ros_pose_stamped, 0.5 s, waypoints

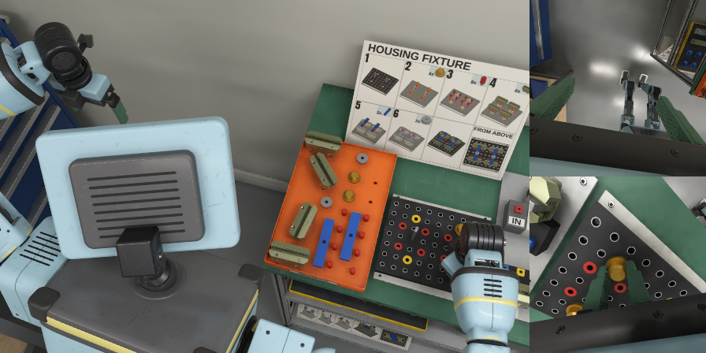R 427 -546 47, 1 0 -100, -82 58 0, 23. L 414 293 361, 0 0 -100, 0 -100 0, 110. Base. Camera -37 -343 1294, 40 22 -89, 35 -93 -8
right_pose: {position: {x: 0.4275, y: -0.5458, z: 0.0473}, orientation: {x: -0.460, y: 0.888, z: -0.001, w: 0.003}}
right_gripper: {position: 0.0228}
left_pose: {position: {x: 0.4136, y: 0.2926, z: 0.3615}, orientation: {x: -1.000, y: -0.001, z: 0.000, w: 0.000}}
left_gripper: {position: 0.1100}
base: {forward: 0.0000, left: 0.0000, turn_left: 0.000}

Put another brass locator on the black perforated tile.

right_pose: {position: {x: 0.4274, y: -0.5458, z: 0.0413}, orientation: {x: -0.460, y: 0.888, z: -0.001, w: 0.003}}
right_gripper: {position: 0.0000}
left_pose: {position: {x: 0.4135, y: 0.2927, z: 0.3614}, orientation: {x: -1.000, y: -0.001, z: 0.000, w: 0.000}}
base: {forward: 0.0000, left: 0.0002, turn_left: 0.000}
